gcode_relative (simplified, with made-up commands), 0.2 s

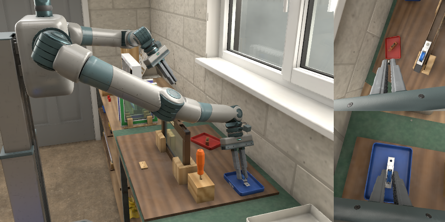R 754 -373 46, 1 -44 -90, -100 -1 0, 16. L 599 61 355, 52 -17 -84, -79 -46 -40, 8. Base. Camera 122 -1388 782, 27 89 -36, 95 -30 -1

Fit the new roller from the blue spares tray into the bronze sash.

T1 G91 G1 X-0.2 Y0.3 Z7.3 A0.0 B0.0 C0.0 S0.1
T2 G91 G1 X0.0 Y0.0 Z0.0 A0.0 B0.0 C0.0 S0.0
